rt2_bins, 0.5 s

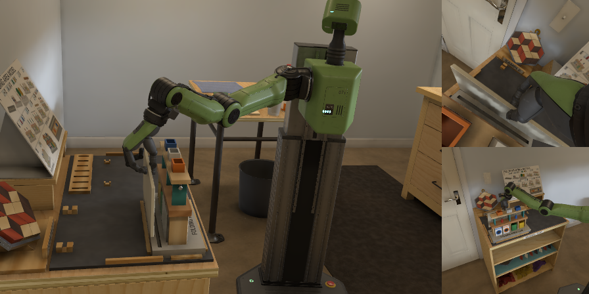R 561 -620 178, -1 23 -97, 23 -95 -23, 3, tips 17 26 126, 21 44 117, 4 44 115, -10 40 67. Base. Camera 1767 -502 701, -94 6 -34, 4 100 8

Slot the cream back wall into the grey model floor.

0 128 128 113 128 128 128 255 128 128 128 128 128 128 128 128 128 128 128 128 128 128 128
